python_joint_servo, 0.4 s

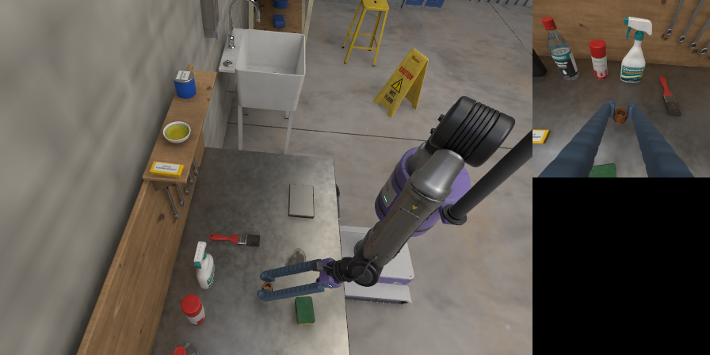R joints -53 46 112 -94 33 -35, 682 500 110, 65 -4 -76, -7 -100 -1, 37. Torso joints 278. Camera 722 859 1245, 0 -60 -80, -100 -7 6
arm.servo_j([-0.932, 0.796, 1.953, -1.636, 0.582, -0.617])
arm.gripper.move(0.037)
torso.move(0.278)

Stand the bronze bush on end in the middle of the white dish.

arm.servo_j([-0.867, 0.648, 1.966, -1.472, 0.564, -0.875])
arm.gripper.move(0.025)
